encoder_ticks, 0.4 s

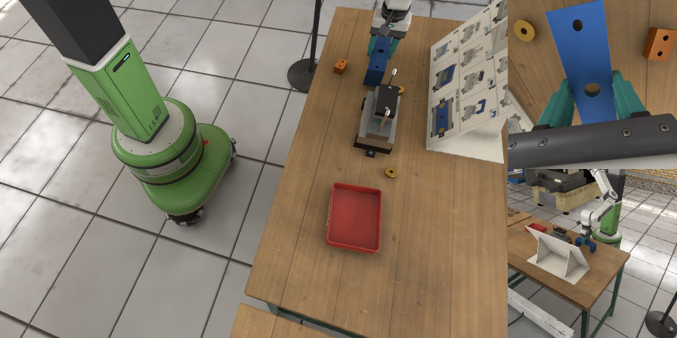R joints -76 56 79 67 -55 -86 -85, 770 323 899, 0 0 -100, -99 -11 0, 50. Torso joints 567. Base. Camera 796 -507 1561, -27 40 -87, 90 43 -8
1187,2687,2942,2809,1428,1067,1076,50,567,0,0,2048

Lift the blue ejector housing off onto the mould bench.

1195,2672,2941,2785,1440,1086,1080,72,567,0,0,2048
